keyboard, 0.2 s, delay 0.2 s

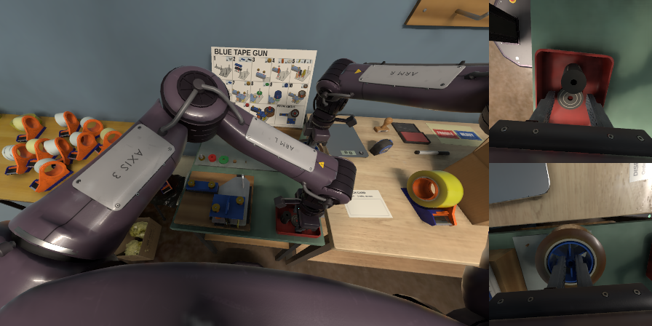R 251 475 430, 0 100 0, -10 0 -100, 15. L 180 558 181, 0 100 0, 9 0 100, 51. Base. Head 6 53. Camera 1438, 0 80 60, 100 0 0

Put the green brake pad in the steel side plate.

R> x6 L> r21
